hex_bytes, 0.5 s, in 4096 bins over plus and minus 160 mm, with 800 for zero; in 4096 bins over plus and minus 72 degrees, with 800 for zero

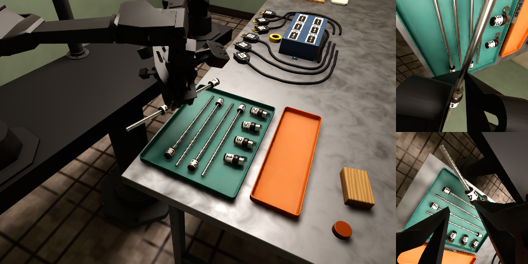R -58 384 479, -15 95 28, -38 -31 87, 38. L -26 448 575, 11 83 -54, 60 -49 -63, 10. Camera 587, 2 72 70, 100 -2 0

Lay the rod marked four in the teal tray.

72E79F8C78E17A69146C2A3953F8D4A4D88558FFFF
